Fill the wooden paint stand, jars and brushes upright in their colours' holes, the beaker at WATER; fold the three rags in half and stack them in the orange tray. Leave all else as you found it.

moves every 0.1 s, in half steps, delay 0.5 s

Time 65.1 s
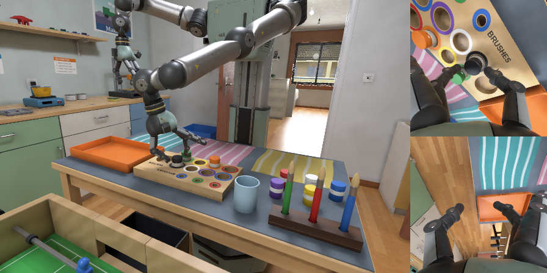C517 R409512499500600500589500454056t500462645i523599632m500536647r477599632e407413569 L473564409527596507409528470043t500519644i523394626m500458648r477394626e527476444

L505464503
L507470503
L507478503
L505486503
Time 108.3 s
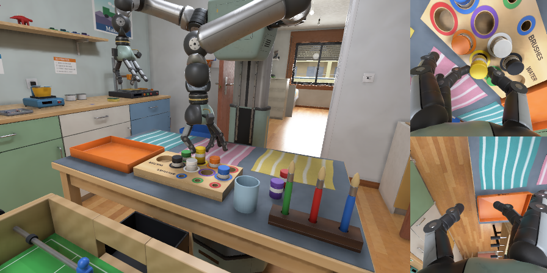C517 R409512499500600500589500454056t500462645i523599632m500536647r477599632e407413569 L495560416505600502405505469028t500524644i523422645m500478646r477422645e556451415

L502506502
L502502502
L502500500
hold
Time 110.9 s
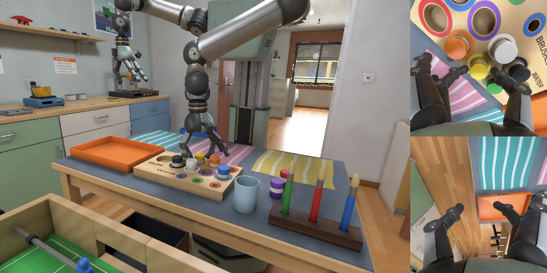C517 R409512499500600500589500454056t500462645i523599632m500536647r477599632e407413569 L495566416505600502405505469042t500532644i523412639m500473646r477412639e555455416

Li500496496r500496496
Li500498498r500498498
L502498502t500502500m500498501
L502492502t500505500i500500501m500495501r500500501
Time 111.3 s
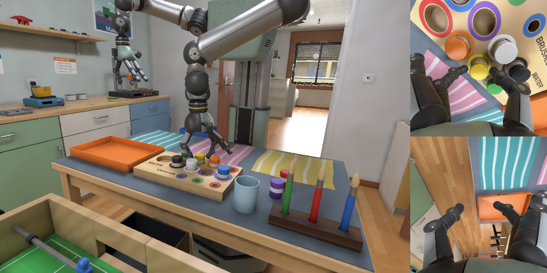C517 R409512499500600500589500454056t500462645i523599632m500536647r477599632e407413569 L495566416505600502405505469040t500530645i523403633m500472646r477403633e555455416

L502482502t500506500m500494500
L502468502i500500501r500500501
L506458499
L523454493e520468488
L544458487i500499499r500499499
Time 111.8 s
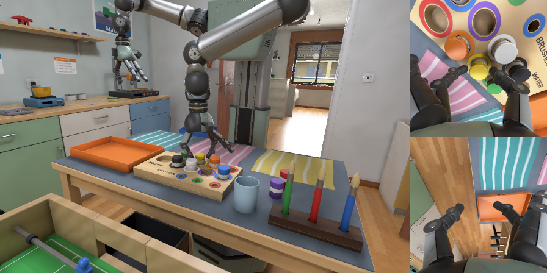C517 R409512499500600500589500454056t500462645i523599632m500536647r477599632e407413569 L495566416505600502405505469040t500530645i523398629m500472646r477398629e555455416

L567474478i500498498r500498498
L584490470
L593500468
L594500470
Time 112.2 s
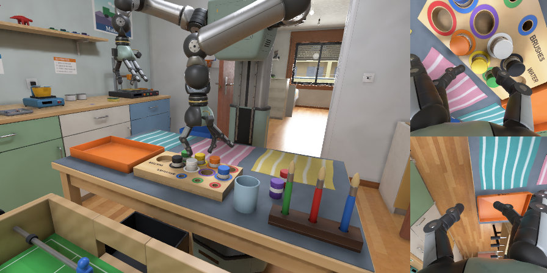C517 R409512499500600500589500454056t500462645i523599632m500536647r477599632e407413569 L495560416505600501405505469051t500535645i523398630m500466647r477398630e556451415

L590500471
L590498469
L592498469
L592498469e573488505
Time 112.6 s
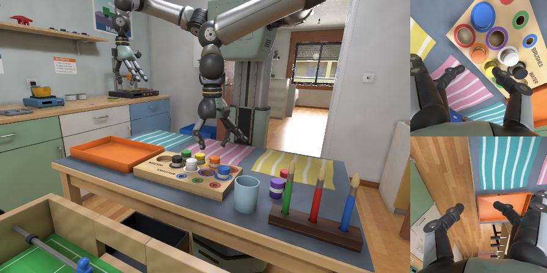C517 R409512499500600500589500454056t500462645i523599632m500536647r477599632e407413569 L508555411505600501405505468052t500535645i523399631m500466646r477399631e569446411

L592500471e569490508
L590500471e566492511
L582500473e555494511
L573504477
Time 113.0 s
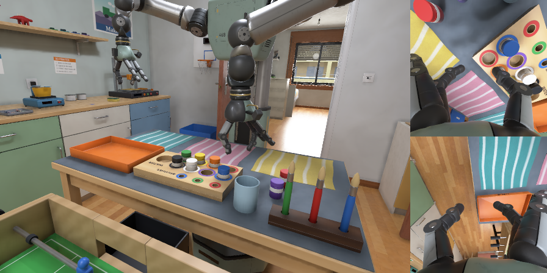C517 R409512499500600500589500454056t500462645i523599632m500536647r477599632e407413569 L527555404505600501405505469052t500535645i523399631m500466646r477399631e587444409

L550518485
L531528491
L514526497
L504518499
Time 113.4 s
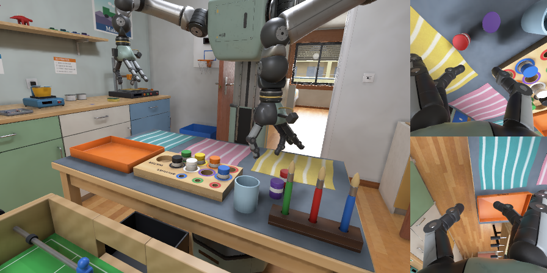C517 R409512499500600500589500454056t500462645i523599632m500536647r477599632e407413569 L547555397505600501405505469052t500535645i523399631m500466646r477399631e604442411

hold
L500502502
L500498502
hold
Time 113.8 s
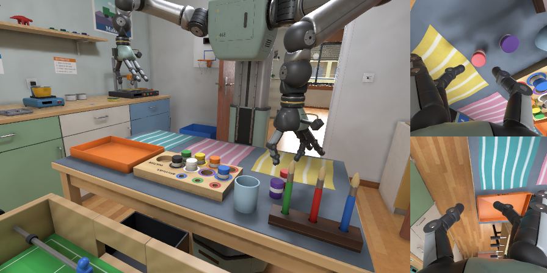C517 R409512499500600500589500454056t500462645i523599632m500536647r477599632e407413569 L558559393505600502405505469052t500535645i523399631m500466646r477399631e611443413

hold
hold
L498498502
hold
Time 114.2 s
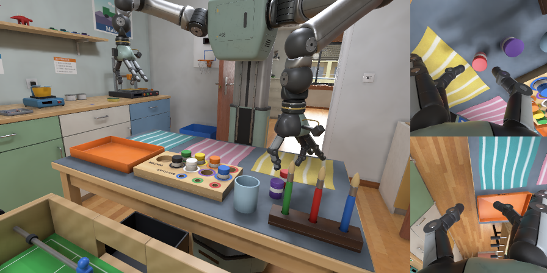C517 R409512499500600500589500454056t500462645i523599632m500536647r477599632e407413569 L559561393505600501405505469052t500535645i523399631m500466646r477399631e611444413

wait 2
L500502502
L500504502
L500508502
L500514502
L500518502
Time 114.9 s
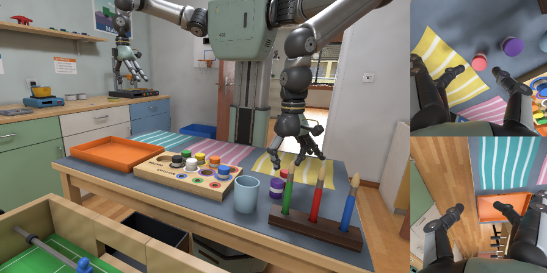C517 R409512499500600500589500454056t500462645i523599632m500536647r477599632e407413569 L558561393505600501405505469052t500535645i523399631m500466646r477399631e611444413

L502520502
L502518502
L500516502
L500510502
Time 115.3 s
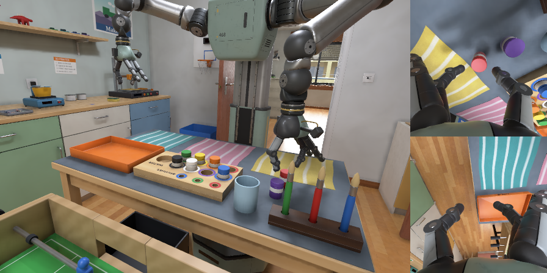C517 R409512499500600500589500454056t500462645i523599632m500536647r477599632e407413569 L558563393505600501405505469052t500535645i523399631m500466646r477399631e610445413

L500506502
hold
hold
hold
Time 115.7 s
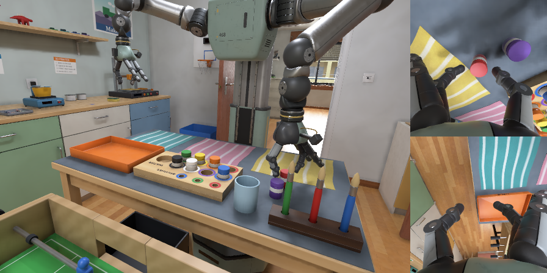C517 R409512499500600500589500454056t500462645i523599632m500536647r477599632e407413569 L558567393505600501405505468052t500535645i523399631m500466646r477399631e609447413

Lt500496500i500498498m500503500r500498498
Lt500493500m500507500
Lt500490500m500510500
Lt500488500m500511500
Lt500497500m500501500
Lt500495498i500499499m500507498r500499499
Lt500492497i500501501m500514496r500501501
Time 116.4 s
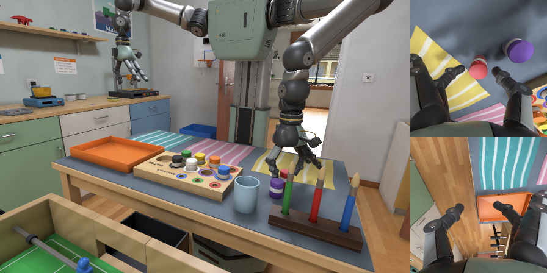C517 R409512499500600500589500454056t500462645i523599632m500536647r477599632e407413569 L558569393505600501405505469051t500535645i523399631m500466646r477399631e608448413

Lt500487495i500505504m500520493r500505504
Lt500488496i500507505m500518494r500507505
Lt500487496i500507505m500518494r500507505
Li500507505r500507505
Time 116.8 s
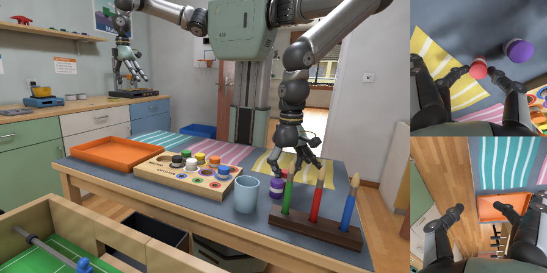C517 R409512499500600500589500454056t500462645i523599632m500536647r477599632e407413569 L558569393505600501405505469032t500525645i523400631m500475647r477400631e608448413

Li500507504r500507504
Li500507504r500507504
L502496502
L500490502i500506503r500506503
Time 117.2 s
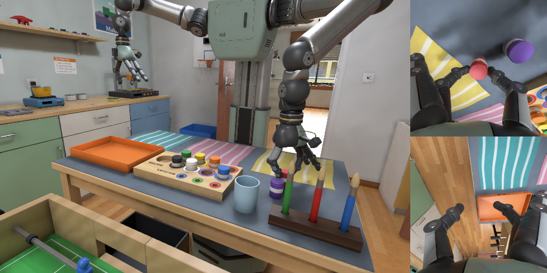C517 R409512499500600500589500454056t500462645i523599632m500536647r477599632e407413569 L558569393505600501405505469029t500524644i523405636m500478646r477405636e608448413

L500480502
L500470502
L500458502i500504502r500504502
L498446502
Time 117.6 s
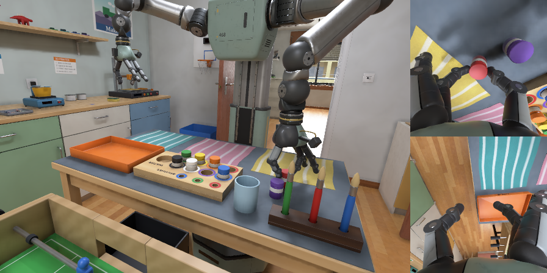C517 R409512499500600500589500454056t500462645i523599632m500536647r477599632e407413569 L558569393505600501405505469028t500523644i523414641m500478646r477414641e608448413

L485446507
L460456514
L437472519
L423486522e433496483
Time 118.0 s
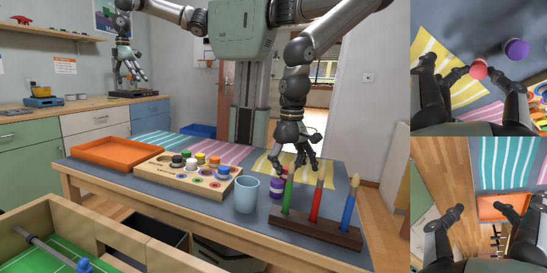C517 R409512499500600500589500454056t500462645i523599632m500536647r477599632e407413569 L558565393505600501405505469028t500523644i523419644m500478646r477419644e610446413

L421498523e425500485
L421498525e424506487
L419498525e423508492
L423498524e425508495
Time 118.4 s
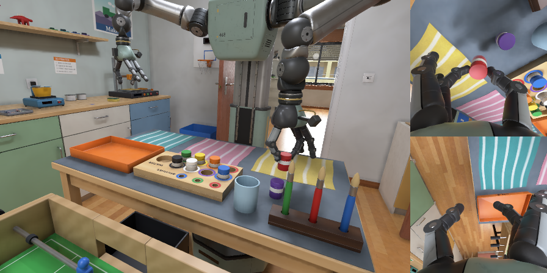C517 R409511499500600500589500454056t500462645i523599632m500536647r477599632e407413569 L554555394504600501405505468028t500523644i523422645m500478646r477422645e610442413

L429502521
L441512519
L458520513
L479528508
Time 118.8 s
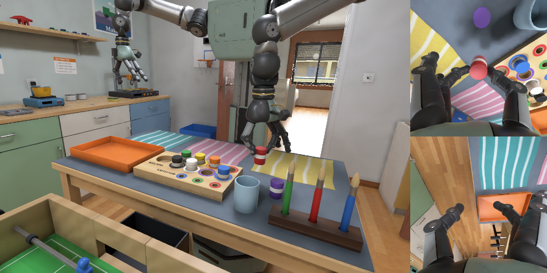C517 R409512499500600500589500454056t500462645i523599632m500536647r477599632e407413569 L537553399505600501405505469028t500523644i523422645m500478646r477422645e596442410

L496526503
L502520502
L502510500
hold
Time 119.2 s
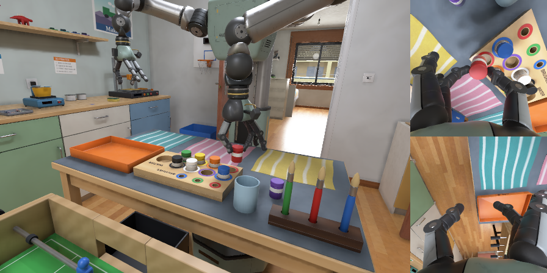C517 R409512499500600500589500454056t500462645i523599632m500536647r477599632e407413569 L522555403505600502405505469028t500523644i523422645m500478646r477422645e581444409

hold
hold
L502498502
hold
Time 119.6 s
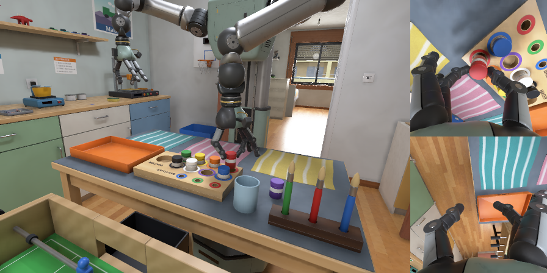C517 R409512499500600500589500454056t500462645i523599632m500536647r477599632e407413569 L519560404505600502405505469028t500523644i523422645m500478646r477422645e577448410

L504498501
hold
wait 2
L502500502
L500502500
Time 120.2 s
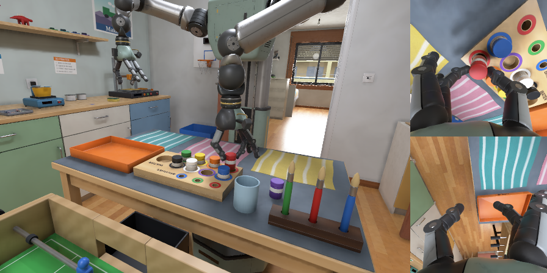C517 R409512499500600500589500454056t500462645i523599632m500536647r477599632e407413569 L519561404505600502405505469028t500523644i523422645m500478646r477422645e577448410

L500504500
L502506502
L502506502
L502506502
L502504502
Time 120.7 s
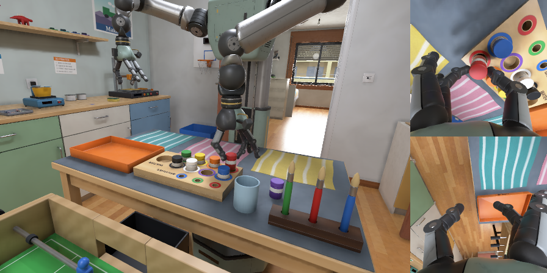C517 R409512499500600500589500454056t500462645i523599632m500536647r477599632e407413569 L519561404505600501405505469028t500523644i523422645m500478646r477422645e577448410

L502502502
L500500500
hold
hold
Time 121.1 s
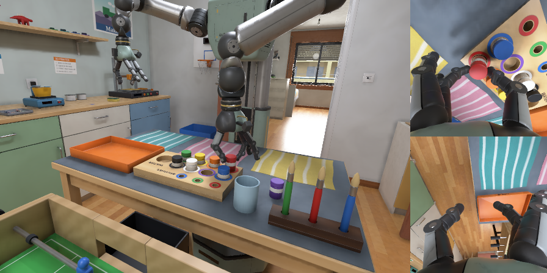C517 R409512499500600500589500454056t500462645i523599632m500536647r477599632e407413569 L519563404505600502405505469028t500523644i523422645m500478646r477422645e577449410

L502498502
hold
L502500502
L502502502
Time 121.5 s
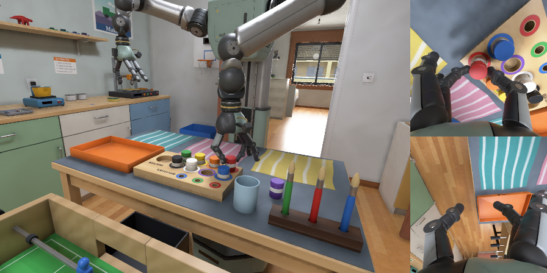C517 R409512499500600500589500454056t500462645i523599632m500536647r477599632e407413569 L519563404505600502405505469028t500523644i523422645m500478646r477422645e577450410

L502506502
L502508500
L500508500
L500508502
L503506504
L504504501
hold
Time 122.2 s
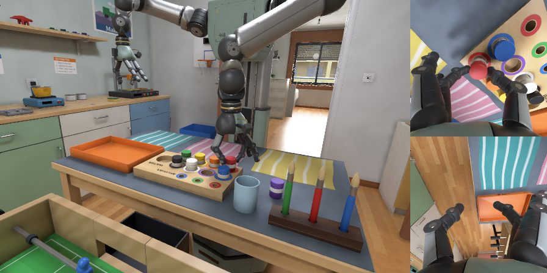C517 R409512499500600500589500454056t500462645i523599632m500536647r477599632e407413569 L519564404505600502405505469028t500523644i523422645m500478646r477422645e577450410

L502500502
hold
hold
Lt500506500i500494497m500495500r500494497
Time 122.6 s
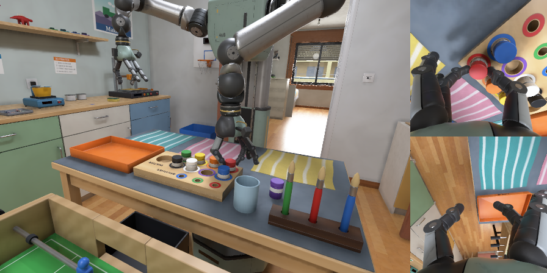C517 R409512499500600500589500454056t500462645i523599632m500536647r477599632e407413569 L519566404505600502405505469028t500523644i523422645m500478646r477422645e576451411

Lt500508500i500492496r500492496
Li500492496r500492496
Lt500506500i500492495m500496500r500492495
Lt500501500i500492495m500498500r500492495
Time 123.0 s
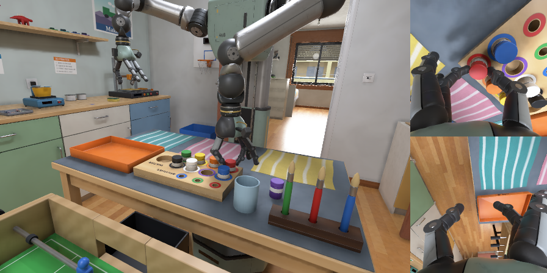C517 R409512499500600500589500454056t500462645i523599632m500536647r477599632e407413569 L519566404505600502405505469028t500523644i523422645m500478646r477422645e576451411

Li500492495r500492495
Lt500498501i500493495m500500501r500493495
Li500494495r500494495
Li500495496r500495496
Li500494495r500494495
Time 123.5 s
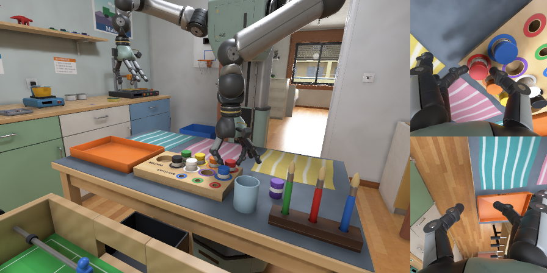C517 R409512499500600500589500454056t500462645i523599632m500536647r477599632e407413569 L519567404505600502405505469041t500531644i523413641m500473646r477413641e576451411

Li500494495r500494495
hold
Lt500502500i500498498m500499500r500498498
L502492502t500505500m500496500
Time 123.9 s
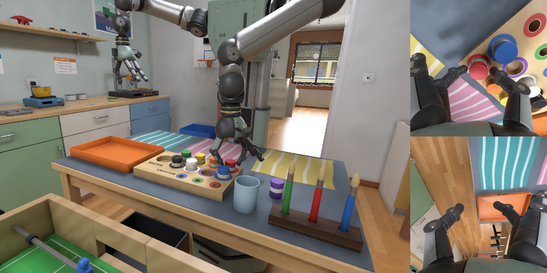C517 R409512499500600500589500454056t500462645i523599632m500536647r477599632e407413569 L519567404505600502405505469041t500530645i523404635m500471647r477404635e576451411

L502484502t500506500m500494500
L502470502
L506460499
L521460483500498500500
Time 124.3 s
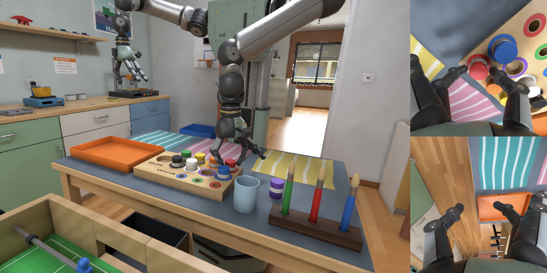C517 R409512499500600500589500454056t500462645i523599632m500536647r477599632e407413569 L519567404505600502405505469040t500529645i523398629m500472647r477398629e576451411

L538468467500496500500
L556480454500496500500
L568492445500494500500
L571498440500494500500e539488500
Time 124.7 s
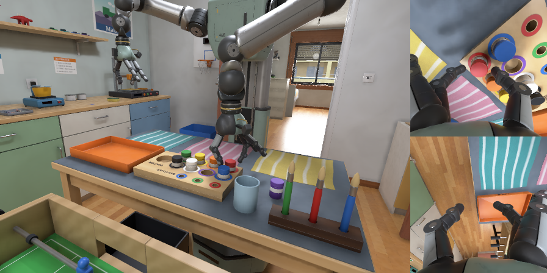C517 R409512499500600500589500454056t500462645i523599632m500536647r477599632e407413569 L519563404505600501405505469050t500534645i523397629m500467647r477397629e577450410

L569498439500494500500
L564498446500494500500
L560502453500494500500
L544510464
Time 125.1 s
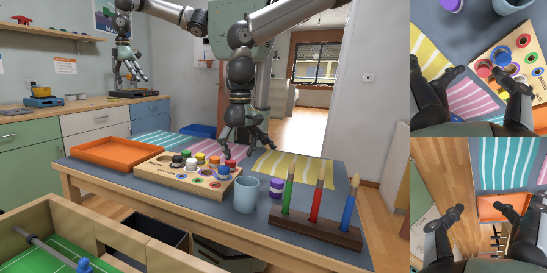C517 R409512499500600500589500454056t500462645i523599632m500536647r477599632e407413569 L526557397505600501406505467052t500535645i523397629m500466647r477397629e584445409

L530518475
L516520488
L505514497
L500506502
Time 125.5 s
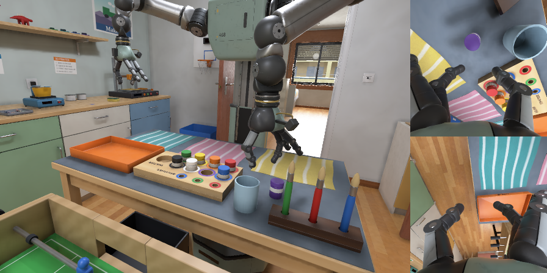C517 R409512499500600500589500454056t500462645i523599632m500536647r477599632e407413569 L540557384505600502408505462052t500535645i523397629m500466647r477397629e594444410

hold
hold
hold
L502502502
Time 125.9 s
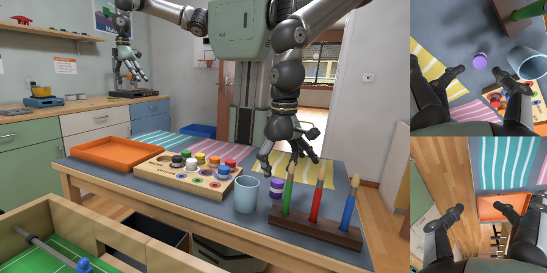C517 R409512499500600500589500454056t500462645i523599632m500536647r477599632e407413569 L547560378505600502408505461052t500535645i523397629m500466647r477397629e596445410

L500504502
L500510502
L500514502
L500518502
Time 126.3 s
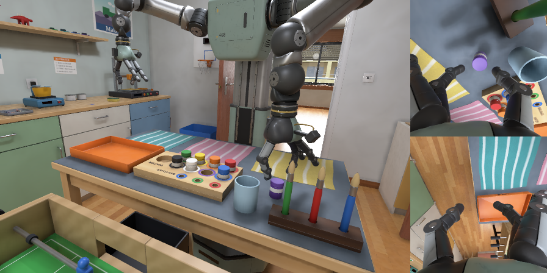C517 R409512499500600500589500454056t500462645i523599632m500536647r477599632e407413569 L547561378505600502408505461052t500535645i523397629m500466647r477397629e595446410

L500518502
L500518502
L502516502
L500510502
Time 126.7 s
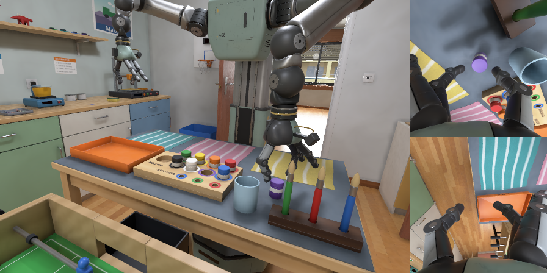C517 R409512499500600500589500454056t500462645i523599632m500536647r477599632e407413569 L547563378505600502408505461052t500535645i523397629m500466647r477397629e595447410

L500506502
hold
hold
hold
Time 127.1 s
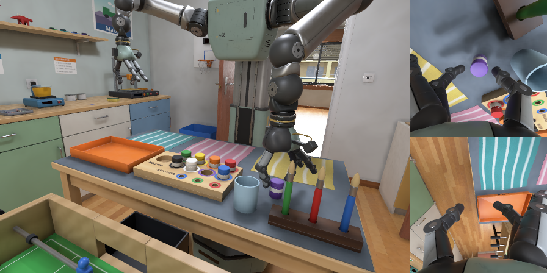C517 R409512499500600500589500454056t500462645i523599632m500536647r477599632e407413569 L547567378505600502408505461052t500535645i523397629m500466647r477397629e593449410

hold
Lt500498500m500502500
Lt500494500m500506500
Lt500491500m500509500
Lt500489500m500511500
Lt500489500m500511500
Lt500496499i500501501m500506499r500501501
Lt500492497i500504503m500512496r500504503
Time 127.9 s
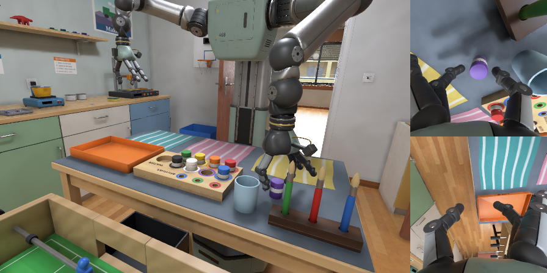C517 R409512499500600500589500454056t500462645i523599632m500536647r477599632e407413569 L547569378505600502408505461051t500535645i523397629m500466647r477397629e593450410

Lt500488496i500506505m500519493r500506505
Lt500487496i500506505m500519493r500506505
Lt500486496i500506505m500520493r500506505
Li500506505r500506505
